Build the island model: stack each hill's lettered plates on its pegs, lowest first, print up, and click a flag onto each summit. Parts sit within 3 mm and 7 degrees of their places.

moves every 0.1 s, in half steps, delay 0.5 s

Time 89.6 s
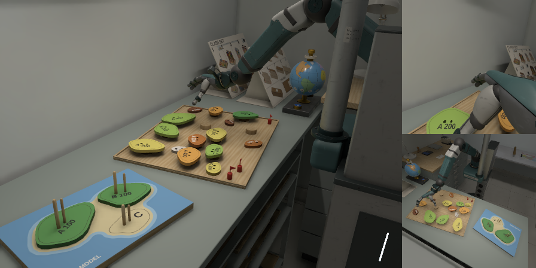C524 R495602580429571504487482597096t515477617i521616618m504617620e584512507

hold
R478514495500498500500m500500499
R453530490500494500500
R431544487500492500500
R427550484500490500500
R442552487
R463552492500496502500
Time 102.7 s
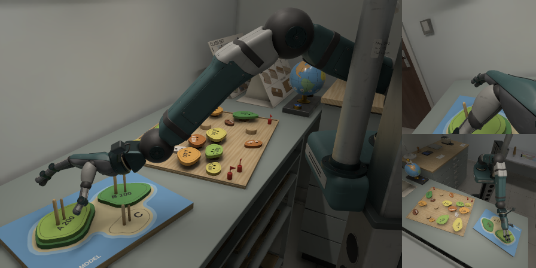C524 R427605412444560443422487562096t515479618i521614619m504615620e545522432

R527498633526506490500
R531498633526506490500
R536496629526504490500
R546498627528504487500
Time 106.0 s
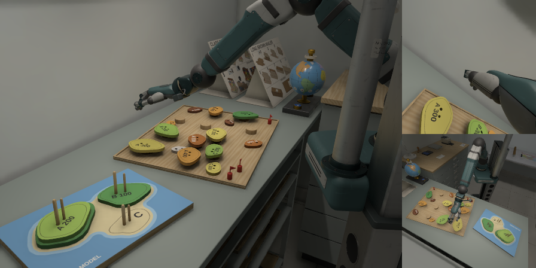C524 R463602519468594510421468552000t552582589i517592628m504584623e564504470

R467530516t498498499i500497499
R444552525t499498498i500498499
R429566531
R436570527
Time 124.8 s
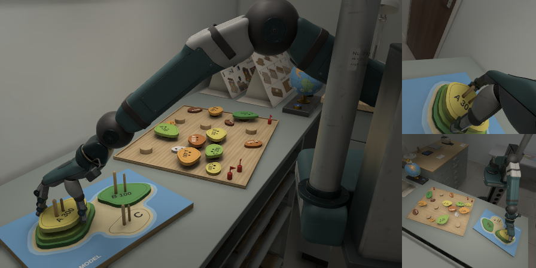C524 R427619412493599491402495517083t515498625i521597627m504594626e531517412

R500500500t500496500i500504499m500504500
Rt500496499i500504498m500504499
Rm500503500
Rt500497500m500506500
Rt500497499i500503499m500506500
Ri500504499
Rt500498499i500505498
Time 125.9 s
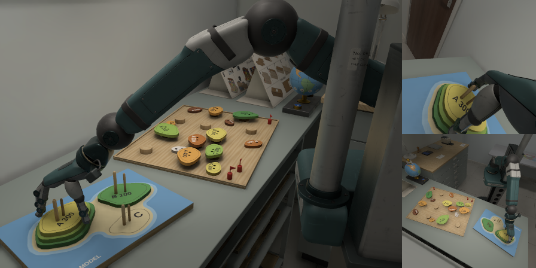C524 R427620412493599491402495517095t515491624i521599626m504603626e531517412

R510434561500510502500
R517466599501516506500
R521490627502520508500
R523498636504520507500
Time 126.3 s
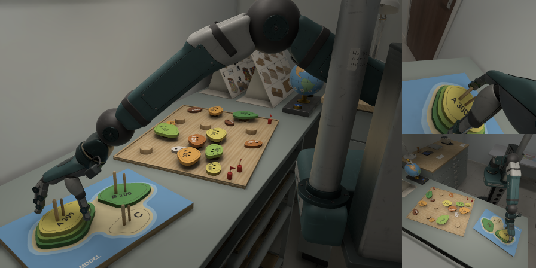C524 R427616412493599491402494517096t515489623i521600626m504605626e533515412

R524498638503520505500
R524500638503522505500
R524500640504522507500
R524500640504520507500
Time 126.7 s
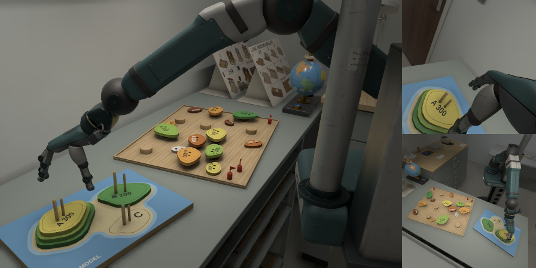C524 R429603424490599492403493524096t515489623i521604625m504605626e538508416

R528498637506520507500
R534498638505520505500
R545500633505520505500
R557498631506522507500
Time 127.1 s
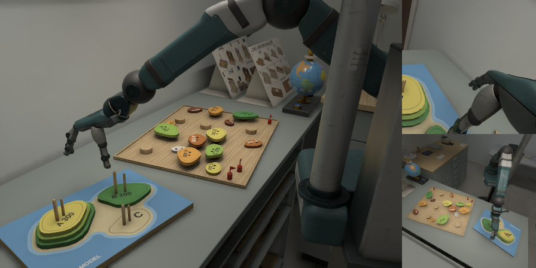C524 R433603451485599495408488537096t515489623i521604625m504605626e540507426

R568498624506522507500
R573498621505522505500
R577498618505520505500
R577500618505520505500
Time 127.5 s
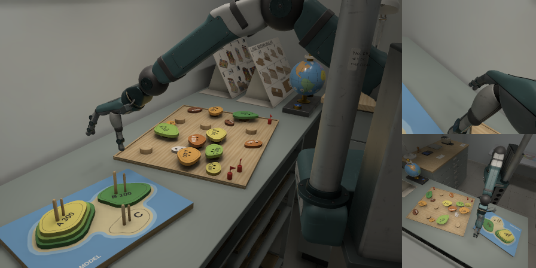C524 R438602479480598501415482550096t515489623i521604625m504605626e543509436

R577498618505520505500
R579500619505520505500
R576498616507520504500
R575498612507518503500
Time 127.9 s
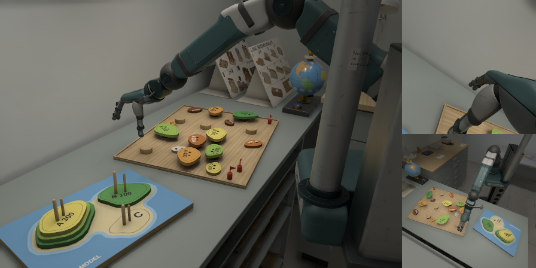C524 R450602504476597507424477561096t515489623i521604625m504605626e548509446

R565500596505516503500
R553500576505512503500
R535498552504508501500
R518498525
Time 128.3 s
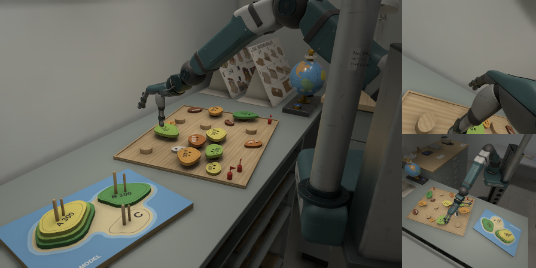C524 R464602528475596514435472571096t515489623i521604625m504605626e554510455

hold
hold
hold
Rt505503501i500503499
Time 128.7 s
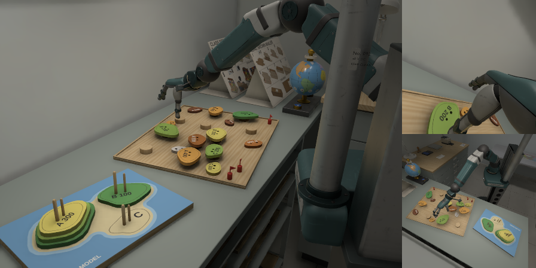C524 R477602548474595520444468576096t515489623i521604625m504605626e558513462

R500500500t534523501i501513495m500509499
Rt556554489i503527484m500519496
Rt553580468i505533477m500540483
Rt516588453i505529475m500538479
Rt486567460i503516485m500523485
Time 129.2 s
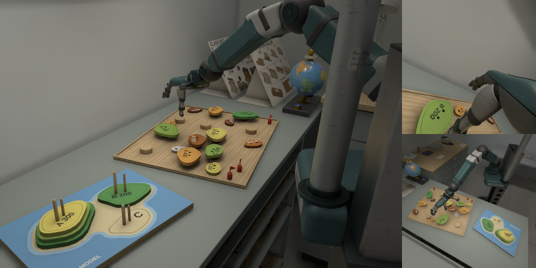C524 R479602551475594521445468577096t515489623i521604625m504605626e559514463

Rt478537477m500510491
Rt492512491i499498502m500502498
Rt496495504i493478518m500479514
Rt493479512i490445529m500430518
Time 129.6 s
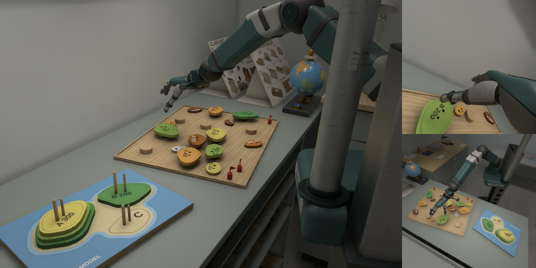C524 R479602551475594521445468577076t571536614i524627613m504626621e559514463

Rt481466512i492420522m501400486
Rt467458502i498427507m502419458
Rt465457497m501461457
Rt469457496i501482497
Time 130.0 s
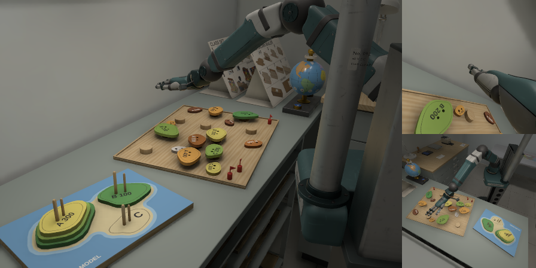C524 R479602551475594521445468577031t560601575i526642599m504651604e559514463

Rt472459493i499492498m501499494
Rt474459491m501499498
R502512510500502500500t474458490i499491498m501499498
R504534526500504502500t475459491i498493498m500499498
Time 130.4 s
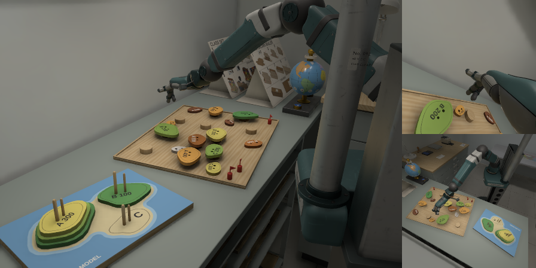C524 R479602551475594521445468577000t555589586i516567628m505552600e559514463

R506558542500506502500t476459491m500501496
R507574550500506500500t477459491i498492498
R508574545500506500500t476457489i497492498
R507568529t476457489
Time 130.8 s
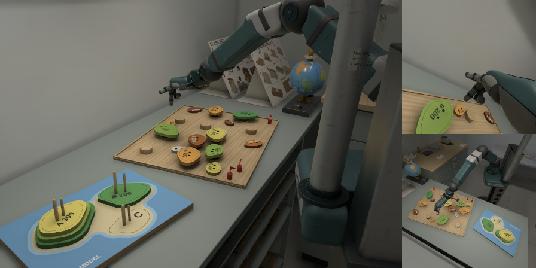C524 R479602551475594521445468577000t551587590i516557627m506543579e559514463

R500556510t479458490
R493548496t479458490i497492498
R482532492500498500500t478456488
R470514495500496500500t480458490
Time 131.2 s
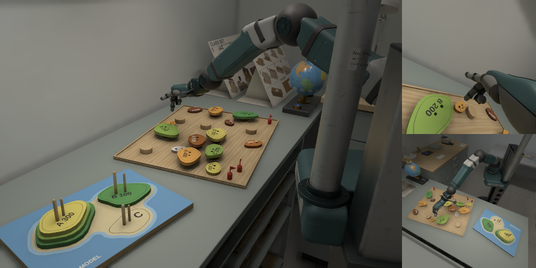C524 R480612558475594522447468579000t552587590i515560627m506544575e557524469

R460504495500494500500t480458490
R457500491502494501500t478457489
R458500487500494500500t480458490
R461498480500494500500t480458489i496491497
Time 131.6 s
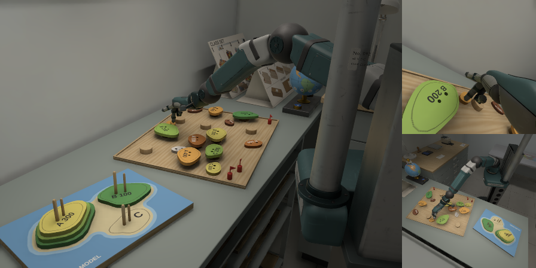C524 R480624562475594522449468579000t551587590i515560627m506544574e556534472

R462498478500494500500t478456489
R466498479500494502500t478456489
R474498485t478456489i496493498
R488500493500498500500t480458490
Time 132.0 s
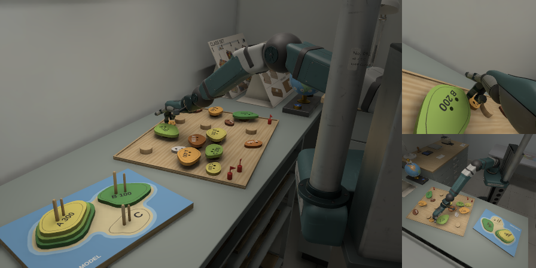C524 R472626560474594521446467578000t551587590i515560627m506544574e552539472

Rt480458489
R500500500t478456489i497492498
Rt480458490
R502486500498502500500t480458490
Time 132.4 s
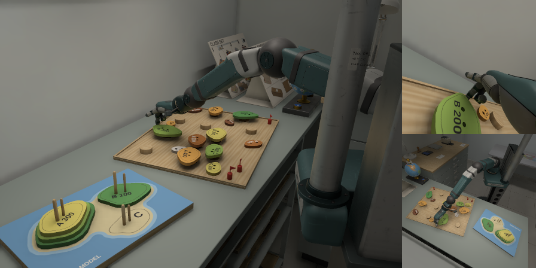C524 R465626556473594520443467575000t551587590i515558627m506544574e550542470

R508464498496502501500t478456489
R523440495486510503500t479458490
R546428487473522506500t480458489i496492497
R564424483461530509500t478456489i496491497
R571428479459536508500t478456488i496491497
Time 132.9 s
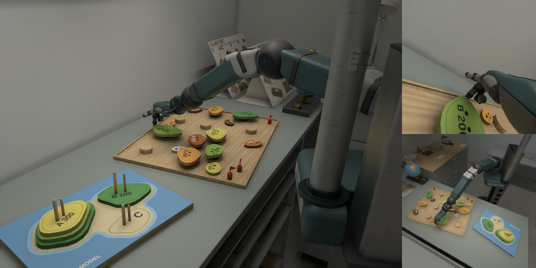C524 R463626555473594520442467575000t551587590i515561628m506544574e549543469

R563440481462532505500t480457489i496493498
R552454484470528503500t480458490
R535470490480518503500t480458489
R518486496490510500500t480458490
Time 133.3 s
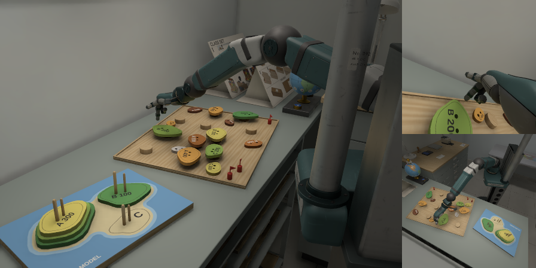C524 R466618555472595515446472579000t551587590i515560627m506544574e552532468

Rt480457489
Rt480458490
R500500500t478456489i496491497
Rt479457492i496496499m500500501
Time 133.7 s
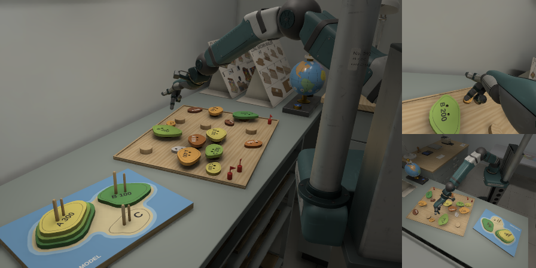C524 R480604550468595495469494595000t551587590i515560627m506544574e559517465

Rt478452512i494517501m499502508
Rt475439525i493545495m498525534
Rt473407532i496560484m497564539
Rt472386527i500552479m499580523
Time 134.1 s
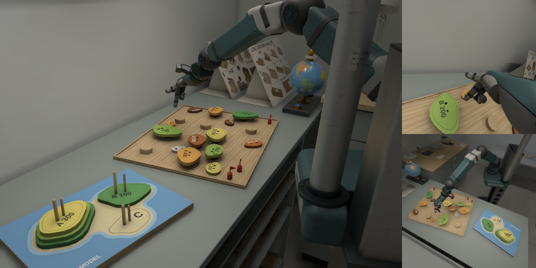C524 R482602549468594492473499596000t551587590i515559627m506544574e560515465

Rt469372521i499531483m500560503
Rt471372519i500514489m501529493
Rt473373517i500508493m501512494
Rt475374515i500506494
Rt479376516i497503497m501504498
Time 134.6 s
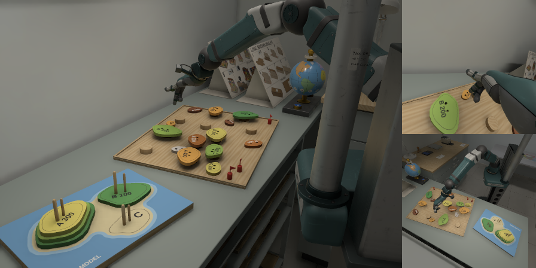C524 R482602549468594492473499596000t555591584i511599625m504565608e560515465

Rt496390523i497503496m502502500
Rt507421529i500505495m502509500
Rt526441523i503508493m502515499
Rt534470509i506511490m502522492
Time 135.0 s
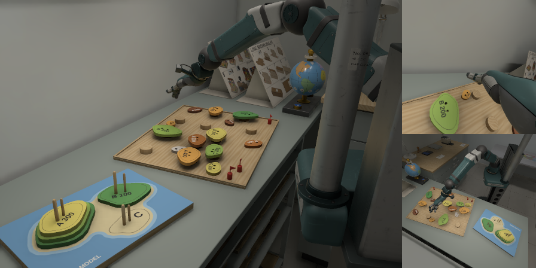C524 R482602549468594492473499596024t548589590i513629610m502625610e560515465

Rt523496495i504509492
Rt506515483i503505495m501505498
Rt494520481i505503497m500500502
Rt488515489i505503497m500500501
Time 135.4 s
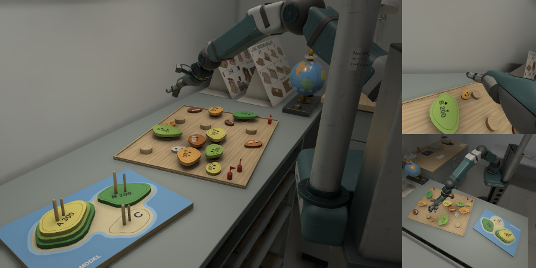C524 R482602549468594492473499596029t552589588i514631608m502635609e560515465

Rt490507496i504502498
Rt506496502i502499501m500499500
Rt523466517i499495506m500496503
Rt518430533i498491508m500490504
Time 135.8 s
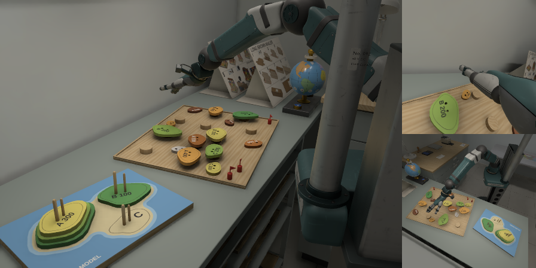C524 R482602549468594492473499596047t575585585i518641600m504653602e560515465

Rt485404537i497490507m500485504
Rt441399519i498492504m500486501
Rt439428501
Rt456459489m500494500
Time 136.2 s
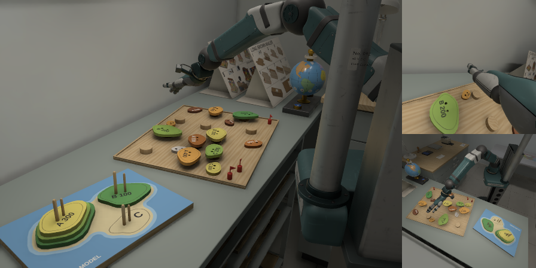C524 R482602549468594492473499596035t567597577i523642599m504651604e560515465

Rt480484491i501500500
Rt493494496
Rt501498498
Rt496500498
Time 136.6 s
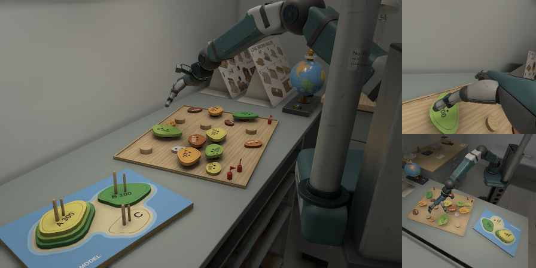C524 R482602549468594492473499596096t547489618i520631607m504634608e560515465

Rt498500499
hold
hold
R519500502498514511500t500507506i500487510m500489509
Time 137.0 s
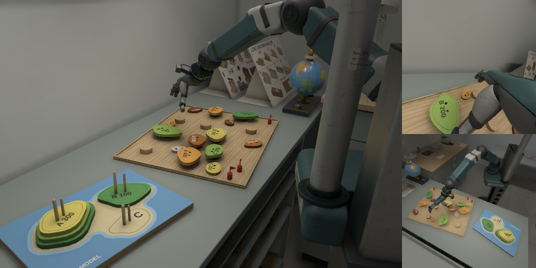C524 R482602549468594492473499596096t517464608i521630607m504630608e560515465

R540500503497526523500t500512510i500486511m500488510
R548500503496530528500i500486510m500488509
R541500501498526525500t500509506i500486509m500487508
R525502500497516515500t500506503i500494504m500489507
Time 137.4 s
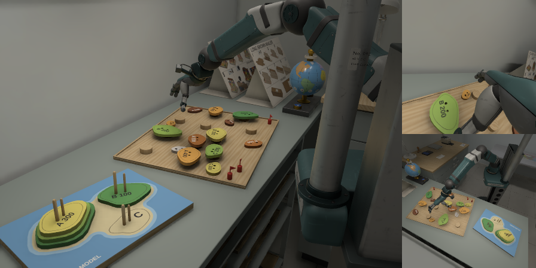C524 R482602549468594492473499596096t515464607i521630607m504630608e560515465

Rt500504502i500493504m500495503
Rt500504502m500496502
R500500500500500500500t500505503
Rt500503502i500499500m500499500
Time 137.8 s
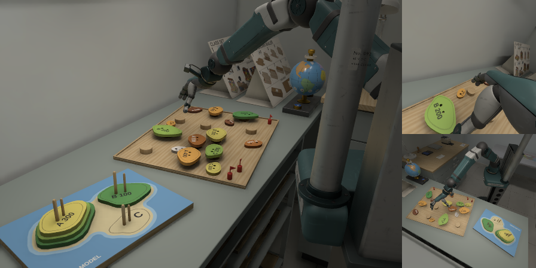C524 R489602550454589497490498599096t515475616i521616618m504618618e563510464

Rt500502500i500495502m500497501
Rt500503502i500499500m500501500
Rt500507502i500496501m500498501
Rt500514504i500493502m500496501
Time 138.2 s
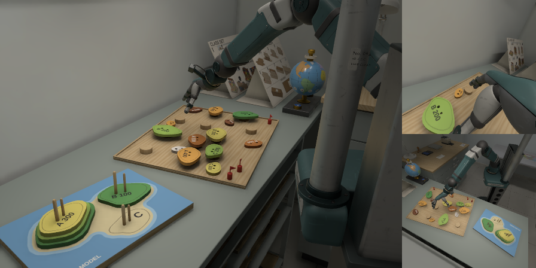C524 R490602550450586499495498600096t515481619i521608624m504609624e565509463

Rt500501500i500503499m499500500
Rt500496499m500502500
R490506500t500498500i500503499m500499500
R469518497500496500500t500500501i500501500m500499500
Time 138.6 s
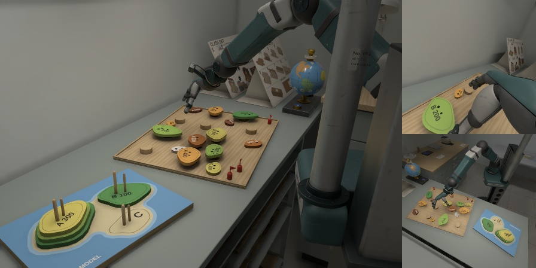C524 R490602550449586499495498600096t515484621i521604625m504608624e565509463

R445532494500492500500t500500501i500499501
R429540494500492500500
R431546493500492500500
R449550493500494500500
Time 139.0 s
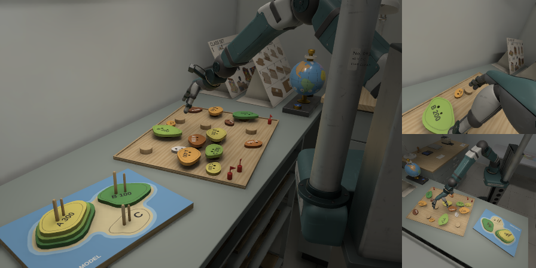C524 R490602550449586499495498600096t515488623i521606624m504607625e565509463

R470550495
R487548499
R496548499500500502500
R500548500
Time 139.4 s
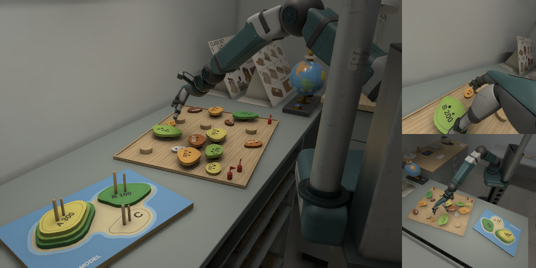C524 R479608549450586496490499599096t515488623i521605625m504606625e560516465

R500538500
R502520500
hold
hold
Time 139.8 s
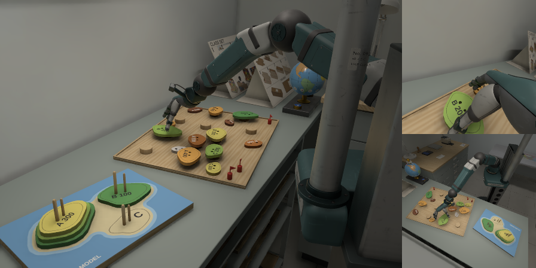C524 R473619548450586494487499599096t515488623i521605625m504606625e555525467

hold
R498500500502492491500
R498500500504484483500
R496498501505480478500
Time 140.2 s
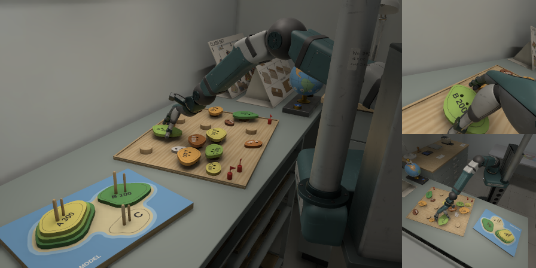C524 R473625548449586495488499599096t515488623i521605625m504606625e553530468

R496498501503480479500
R496498501504480481500
R496498501506480480500
R496498499508478482500
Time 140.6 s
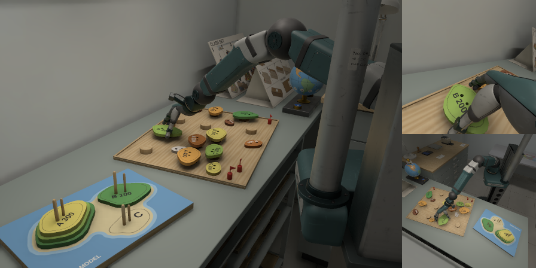C524 R473625548453588494484498599096t515488623i521605625m504606625e553530468

R496498499508478482500
R496498499508478482500
R496498499508476482500
R496498499509476484500
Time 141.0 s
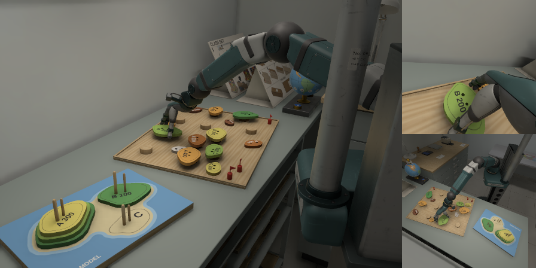C524 R473625548467594491470498595096t515488623i521605625m504606625e552532469

R495498497509478486500
R497498497511478487500
R498498499511476487500
R498498499511476487500
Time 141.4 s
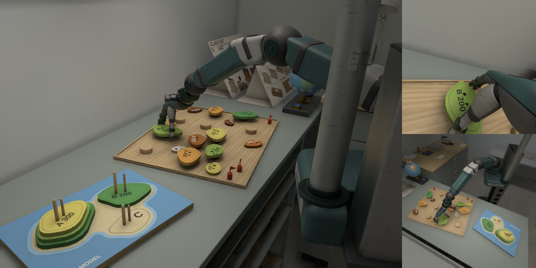C524 R473625548481598492455498589096t515488623i521605625m504606625e551534469

R497500497511476487500
R497500497514476489500
R497498497514476489500
R497498497514476489500
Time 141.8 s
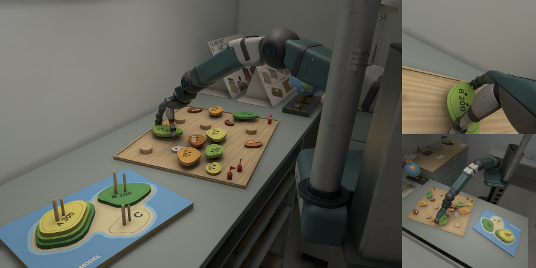C524 R472625548492600498441497580096t515488623i521605625m504606625e551536469

R499500496514478489500
R499500496514478491500
R499500496515480492500
hold
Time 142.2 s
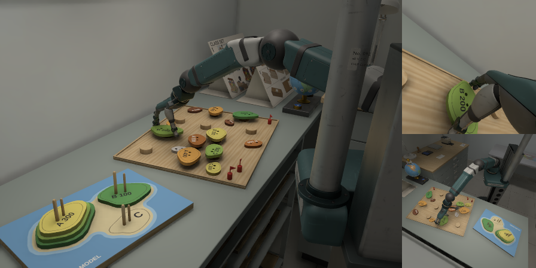C524 R472625548501600506427496569096t515488623i521605625m504606625e550536468

R500500498503496497500
hold
hold
R502474501499504502500t500497499i500503498m500503499
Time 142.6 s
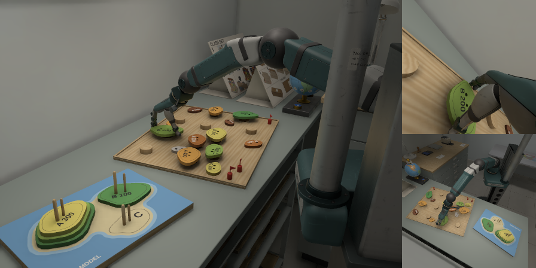C524 R472624547506598517417496556096t515488623i521605624m504606625e549535467

R507448503495510505500
R516436507487526515500t500498499i500503499
R525442509477542524500
R530448514472552531500
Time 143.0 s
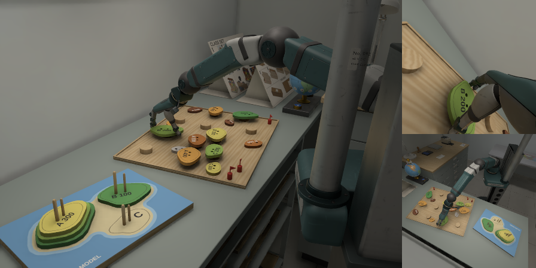C524 R472624547507598520415496553096t515488623i521605624m504606625e549535467

R534452513472556531500
R533458511472554531500
R531462509476550528500
R525470509481540523500
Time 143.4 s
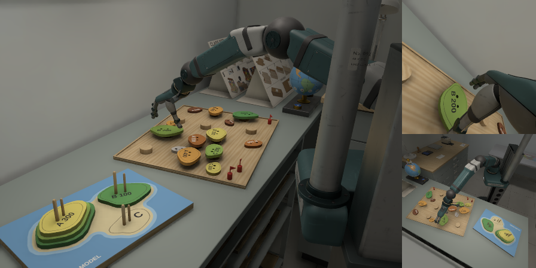C524 R474615548502599513423493563096t515486622i521608623m504608624e551529466

R518478506486528518500
R511488504492516510500
hold
hold
